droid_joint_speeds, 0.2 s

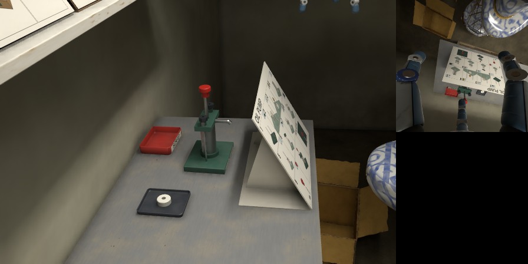R joints 17 0 -3 74 0 106 -108, 379 -116 452, 0 0 -100, 4 100 0, 142, tips 0 -82 147, 71 41 147, -71 41 147. Torso joints 506. Base. Camera 223 1148 721, 38 -80 -47, -92 -39 -8

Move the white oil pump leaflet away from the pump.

[-0.10, 0.07, 0.08, 0.06, -0.05, -0.03, 0.79, 0.10, 0.000, 0.056, 0.000, -0.046, -0.030, 0.000, 0.046, -0.030, 0.000, 0.000, 0.000, 0.000, 0.00]
